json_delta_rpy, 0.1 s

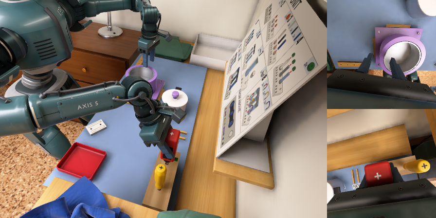R 627 -226 179, 50 0 -87, 0 -100 0, 42. L 403 215 148, -1 0 -100, -20 -98 0, 50. Base. Camera 661 -544 654, -15 68 -71, 96 28 7

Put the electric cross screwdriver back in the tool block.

{"right": {"grip": 0.29}}
